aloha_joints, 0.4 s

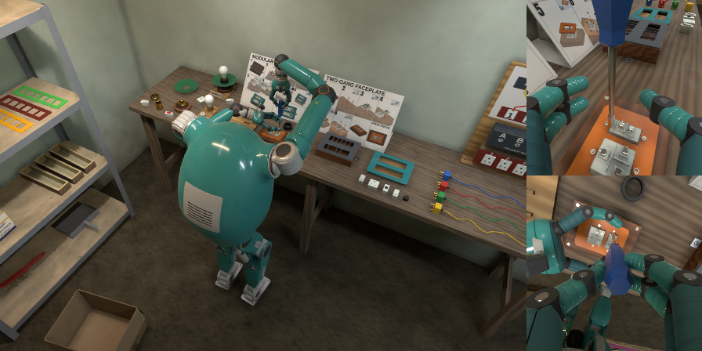R joints 121 33 -80 77 107 -91 134, 496 28 1044, 0 1 -100, 43 -90 0, 14, tips 0 -15 145, 12 18 147, -12 15 146. L joints 34 34 -17 113 75 -51 56, 492 31 915, 37 -87 -33, -92 -39 -1, 50, tips 0 34 145, 12 -33 147, -12 -33 147. Torso joints 450. Base. Camera -874 -666 2171, 59 34 -73, 50 -87 0
[0.593, 0.600, -0.301, 1.973, 1.314, -0.892, 0.986, 0.39, 0.000, 0.034, 0.145, 0.012, -0.033, 0.147, -0.012, -0.033, 0.147, 2.109, 0.578, -1.394, 1.344, 1.873, -1.589, 2.346, 0.11, 0.000, -0.015, 0.145, 0.012, 0.018, 0.147, -0.012, 0.015, 0.146, 0.450, 0.000, 0.000, 0.000]

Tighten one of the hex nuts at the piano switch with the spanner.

[0.594, 0.601, -0.301, 1.974, 1.313, -0.893, 0.987, 0.40, 0.000, 0.034, 0.145, 0.012, -0.033, 0.146, -0.012, -0.034, 0.147, 2.061, 0.586, -1.316, 1.373, 1.810, -1.631, 1.453, 0.00, 0.000, -0.003, 0.140, 0.012, 0.006, 0.143, -0.012, 0.008, 0.143, 0.449, 0.000, 0.000, 0.000]
